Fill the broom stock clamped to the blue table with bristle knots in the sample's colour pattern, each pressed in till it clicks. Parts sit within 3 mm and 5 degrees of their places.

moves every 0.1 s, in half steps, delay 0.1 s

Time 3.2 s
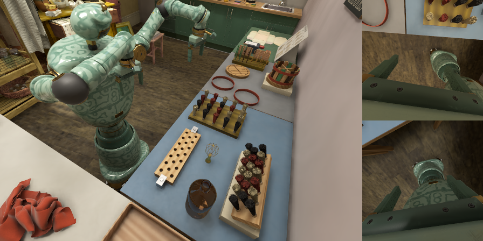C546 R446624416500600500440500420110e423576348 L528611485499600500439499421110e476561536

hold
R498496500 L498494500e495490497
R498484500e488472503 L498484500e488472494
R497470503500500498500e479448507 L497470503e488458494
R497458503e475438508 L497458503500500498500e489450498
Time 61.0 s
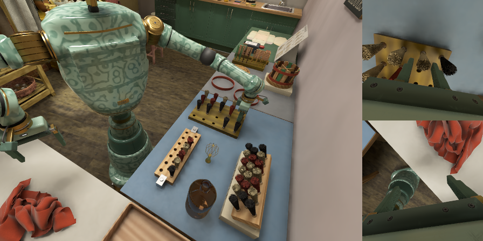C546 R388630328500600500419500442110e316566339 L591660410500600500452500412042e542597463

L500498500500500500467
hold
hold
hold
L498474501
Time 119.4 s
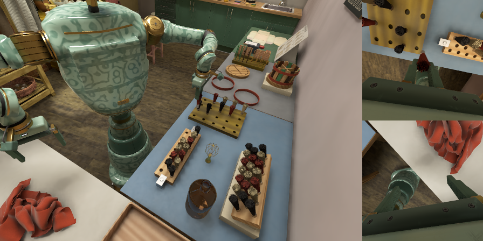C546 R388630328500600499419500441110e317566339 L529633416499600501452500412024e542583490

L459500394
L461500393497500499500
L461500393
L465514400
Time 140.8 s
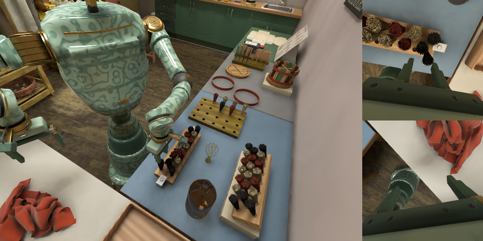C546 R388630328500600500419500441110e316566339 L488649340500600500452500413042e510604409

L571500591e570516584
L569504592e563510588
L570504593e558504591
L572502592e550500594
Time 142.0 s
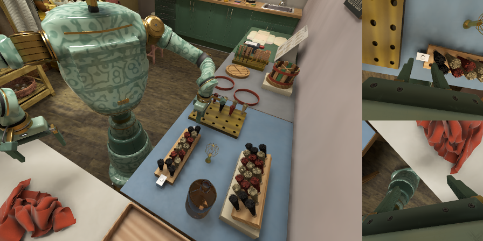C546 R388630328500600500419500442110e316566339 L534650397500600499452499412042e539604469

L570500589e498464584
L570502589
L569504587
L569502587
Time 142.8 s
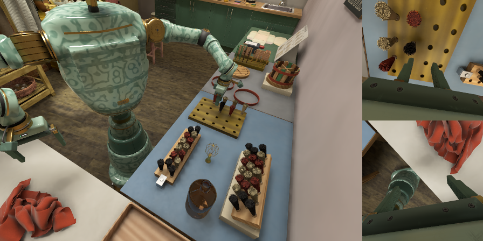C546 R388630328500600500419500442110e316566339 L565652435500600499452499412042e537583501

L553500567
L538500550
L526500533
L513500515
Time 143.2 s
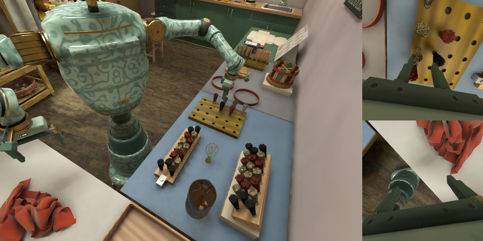C546 R388630328500600500419500442110e316566339 L576652449500600499452499412042e536573505

L503500505
hold
hold
L499518503
L499538503
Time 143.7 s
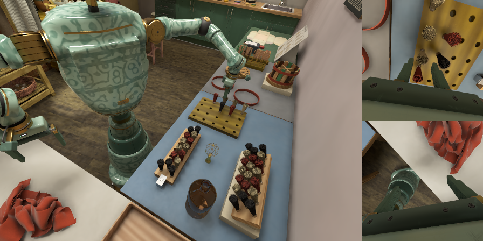C546 R388630328500600500419500442110e316566339 L578652451500600500452500412042e536572505

L499540503
L498530501
L500514500
L500504500
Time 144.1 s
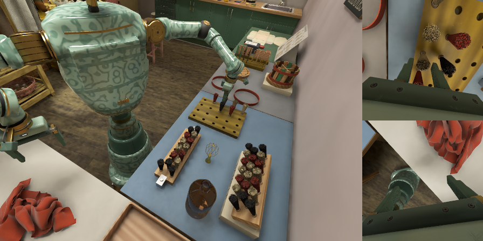C546 R388630328500600500419500441110e316566339 L578660452500600500452500412042e536577505

hold
L498500501500500500460
L500498500500500500460
L500498500500500500474
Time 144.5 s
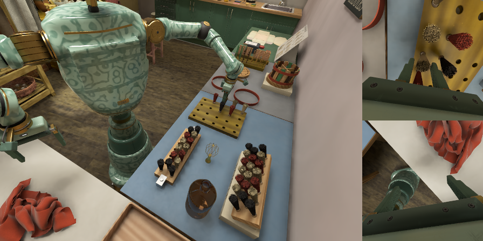C546 R388630328500600500419500442110e316566339 L578660452500600500452500412026e536577505

hold
hold
hold
L498472501
L497442499
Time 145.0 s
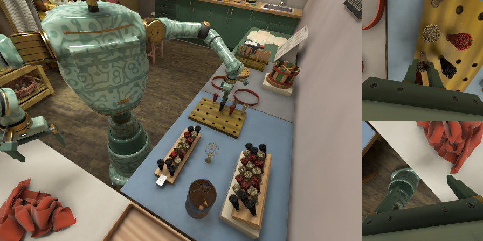C546 R388630328500600500419500442110e316566339 L578660452500600500452500412024e536577505

L494416497
L487404489
L471408470
L455424450
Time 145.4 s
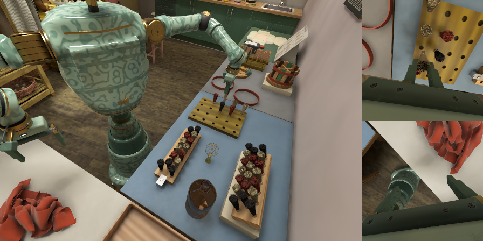C546 R388630328500600500419500442110e316566339 L576642449501600500452500412024e535566506

L440454433501502502500
L433480424
L432496419
L431500417
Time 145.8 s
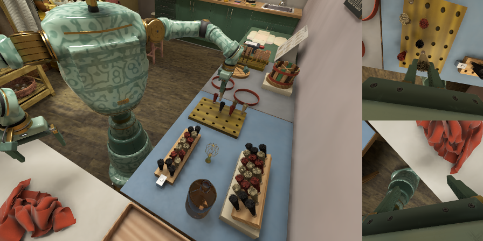C546 R388630328500600500419500442110e316566339 L563633435500600500452500413024e537574504

L429500414
L428500415
L429500417500498500500
L430500418
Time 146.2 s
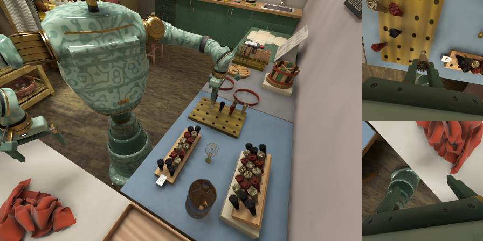C546 R388630328500600500419500442110e317566339 L548633417500600500451500413024e540591490

L430500418
L430500418e503524410
L430500418e497522407
L430500418
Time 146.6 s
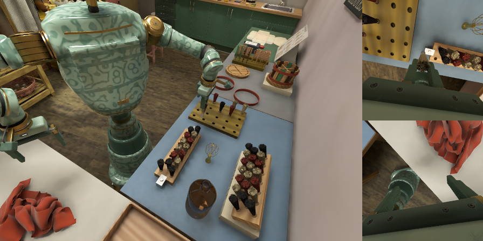C546 R388630328500600500419500442110e317566339 L533633399500600501452501412024e542596471

L431500417
L431500417
L430500416
L430500416
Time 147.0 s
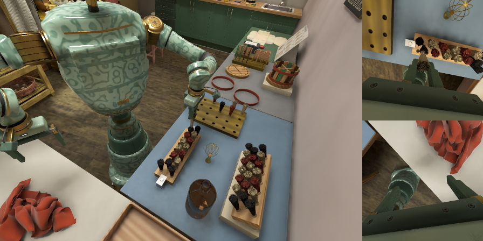C546 R388630328500600500419500442110e317566339 L518633381500600501452501412024e540597450

L431500417
L430498418
L431498417
L431504417e441506419
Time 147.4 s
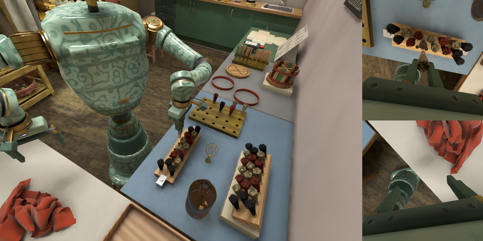C546 R388630328500600500419500442110e317566339 L503633363500600501452501412024e533596430

L439524422e434526430
L450546430
L472564452496500500500
L489570474
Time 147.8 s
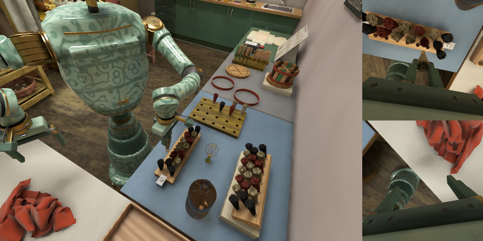C546 R388630328500600500419500442110e316566339 L490640347500600501452501412024e519599414

L500560488
L504542495
L502522499
hold
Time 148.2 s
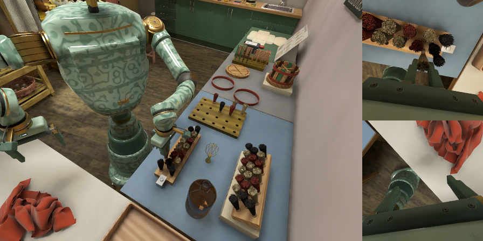C546 R388630328500600500419500442110e316566339 L490650345500600500452500412024e513606413

hold
hold
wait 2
L503508501
L503516501
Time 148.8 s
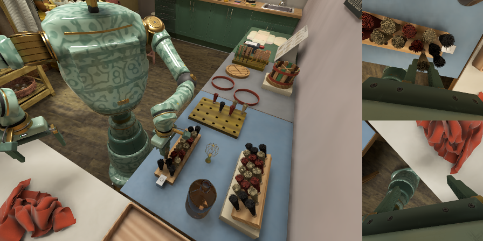C546 R388630328500600500419500442110e316566339 L490651345500600500452500412024e513607413

L501518502
L498518501
L500526500
L500532500
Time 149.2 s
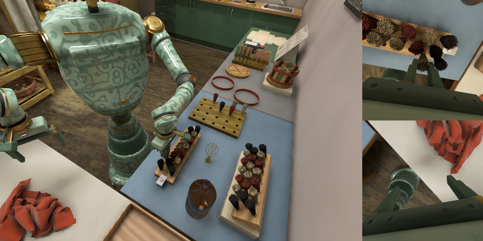C546 R388630328500600500419500442110e316566339 L490655345500600500452500412024e512609414

L500530500e486518504
L500520500
L499522503
L499520503
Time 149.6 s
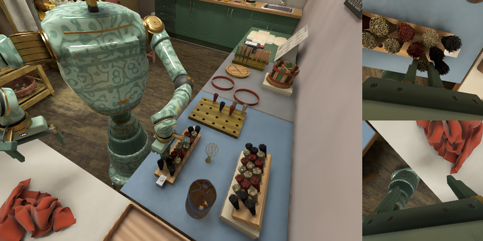C546 R388630329500600499419500441110e316566339 L490658345500600500452500412024e510611414

L500508504
L500494504
L499492503
hold
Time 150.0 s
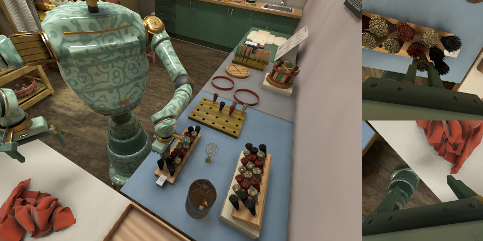C546 R388631328500600500419500442110e316566339 L490658345500600500452500412024e511611415

hold
hold
L499492503500500500510
L499492503500500500506
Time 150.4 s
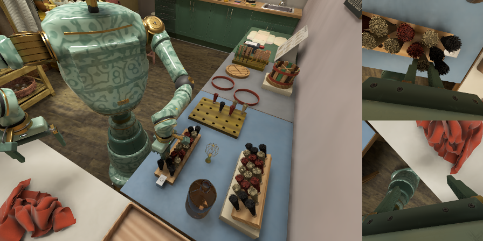C546 R388630328500600500419500442110e316566339 L490658345500600500452500412024e510611415

L502488503
L509468511
L521444520501500502512
L550448547502500499500
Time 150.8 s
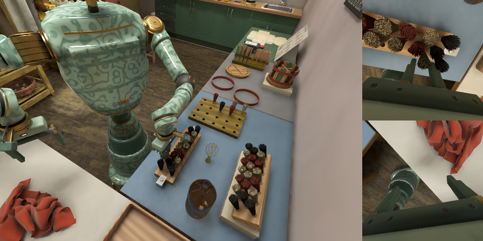C546 R388630328500600500419500442110e316566339 L490655345500600499452499412031e512610415

L573472573e562494563
L584494581e561506580
L585502578e556506585
L586504580e550502587
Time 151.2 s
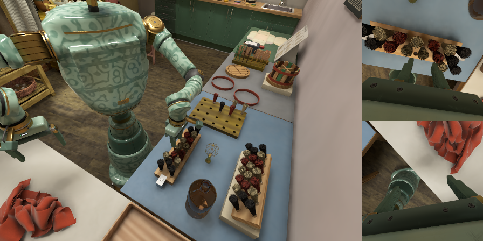C546 R388630329500600500419500441110e316566339 L504648358500600499452499412042e524608426

L585504583e542500589
L585502583e534498587
L586504580e529496585
L585504578e525492583
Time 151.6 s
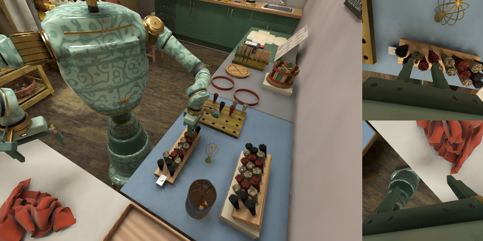C546 R388630328500600500419500442110e316566339 L522649374500600499452499412042e533608445

L584502576e518490580
L585502578e515488577
L585502578e510486573
L584502576e507484568
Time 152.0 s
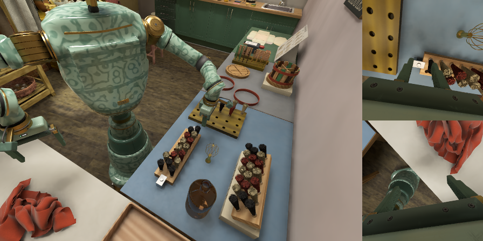C546 R388630328500600500419500442110e316566339 L541650391500600500452500412042e538606463

L584502576e504482562
L585504578e502482559
L586502577500500500500e501482553
L586502577
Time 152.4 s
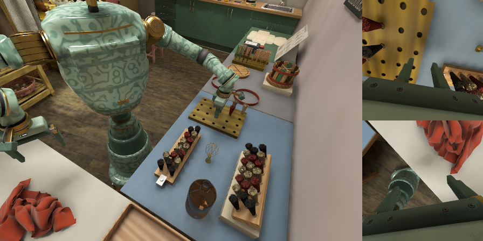C546 R388630328500600500419500442110e316566339 L559651408500600500452500412042e539603477

L583502575
L574500568
L565500560
L549502545
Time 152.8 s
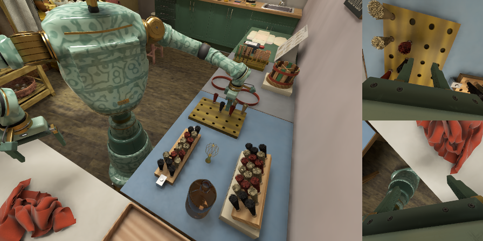C546 R388630328500600500419500442110e316566339 L577652423499600499452499412042e539598485

L533502529
L515500514
L505498504
hold
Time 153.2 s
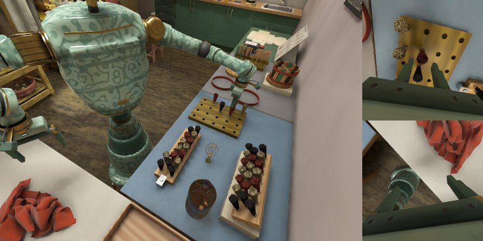C546 R388630328500600500419500442110e316566339 L585652430499600500452499412042e539597487

hold
L497520502
L495538503
L497538502
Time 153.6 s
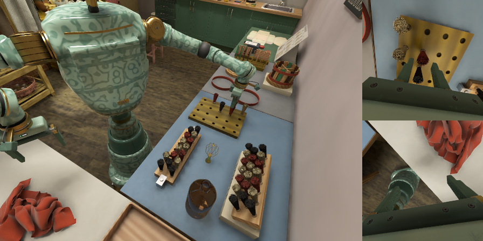C546 R388630328500600500419500441110e316566339 L584655431500600500452500412042e539598487

L500528500
L500514500
hold
hold
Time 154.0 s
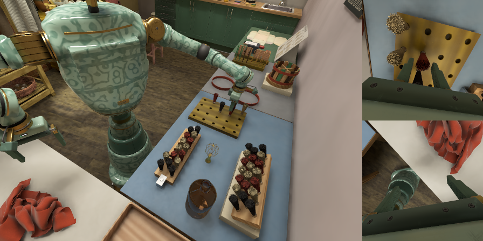C546 R388630328500600500419500441110e316566339 L584660431500600500452500412042e538600486

L500500500500500500460
L500500500500500500460
L500500500500500500461
Le497506499
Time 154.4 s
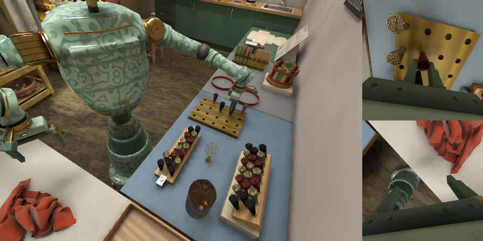C546 R388630328500600500419500442110e316566339 L584660431500600500452500412025e538600486

hold
hold
L498472501
L498440501
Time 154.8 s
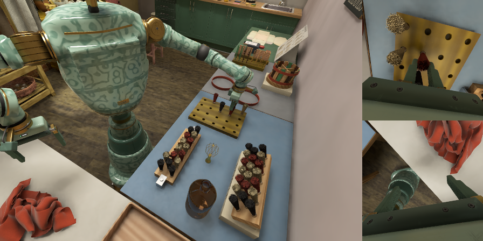C546 R388630328500600500419500442110e316566339 L584660431499600500452500412024e537601486

L492414498
L483402491
L464408474
L445426458
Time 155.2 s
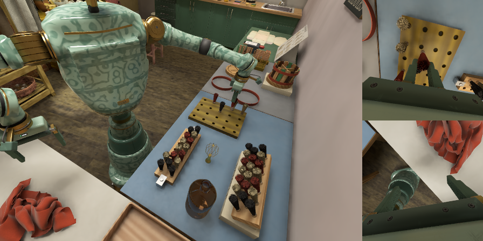C546 R388630328500600500419500442110e316566339 L582641429500600500452500412024e540593488

L427456443
L417480433
L415496429
L414500427e504520451
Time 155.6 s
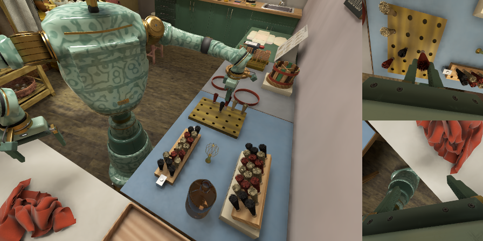C546 R388630328500600500419500442110e316566339 L566633416501600500452500412024e542590485

L412502428e503520445
L413500430e503516441
L415500429e501512434
L415500429e500510428
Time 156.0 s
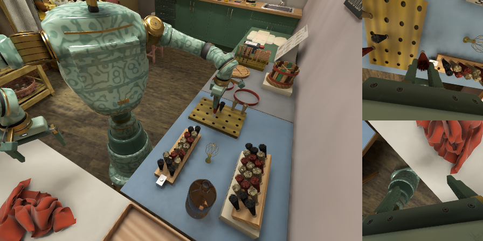C546 R388630328500600500419500442110e317566339 L548633401500600500452500412024e542594473

L415500429e496508426
L415500429e492508422
L415500429e487506417
L416500431e483504415
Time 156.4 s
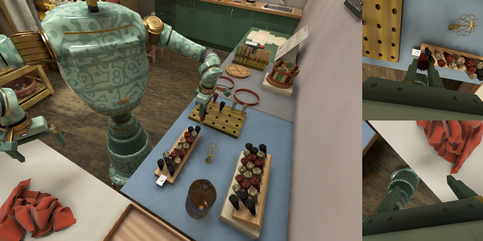C546 R388630328500600500419500442110e317566339 L530633385500600500452500413024e542596457

L416498431e478502414
L417498428e470500413
L417500428e463500413
L418504430e456502417
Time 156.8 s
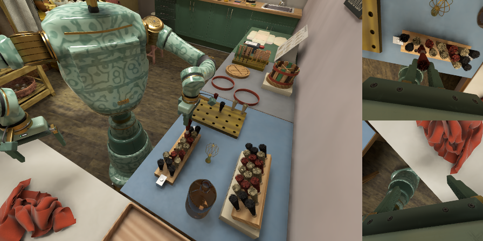C546 R388630328500600500419500442110e316566339 L511633370500600500452500413024e537596439

L424522433e450518425
L437542439e444534440
L461564456e450550466
L485570474e460554491
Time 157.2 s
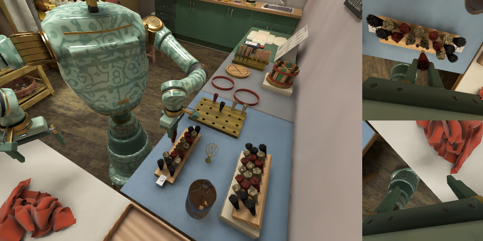C546 R388630328500600500419500442110e317566339 L496639356500600501452500413024e526599422

L498560489e472546504
L502542496e482532506
L504522500
L503508501
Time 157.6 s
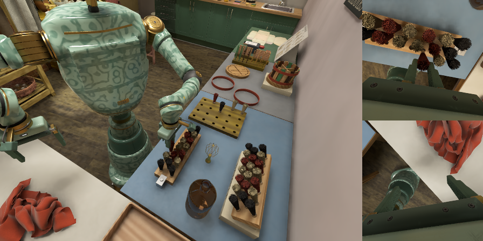C546 R388630328500600500419500442110e316566339 L495651354500600500452500412024e520608421

hold
hold
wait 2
L499506498
L499514498
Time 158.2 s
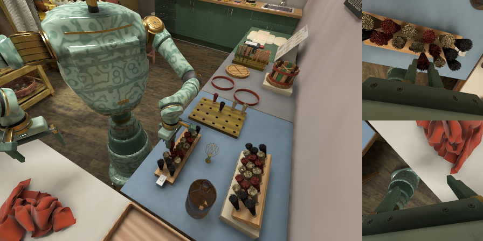C546 R388630328500600500419500442110e316566339 L495651354500600500452500412024e520609422

L499518498
L500518500
L500526500
L500532500
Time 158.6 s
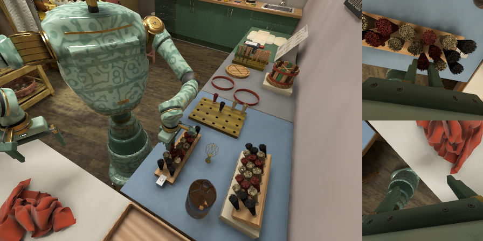C546 R388630328500600500419500442110e316566339 L495655353500600500452500412024e518611422

L501530502
L501524502
L500526500
L502524499
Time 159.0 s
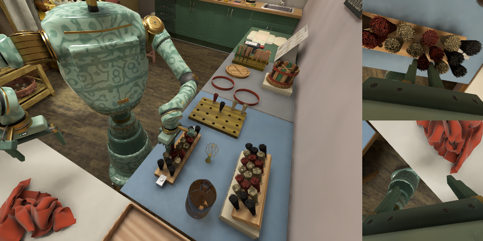C546 R387630329500600499419500441110e317566339 L495658354500600499452499412024e517613423

L500512500
L500498500
L500496500
hold
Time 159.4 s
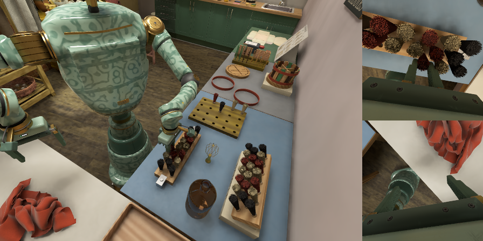C546 R388630328500600500419500442110e316566339 L495658354500600499452499412024e518613423

hold
hold
L500496500502500499510
L500496500502500499506
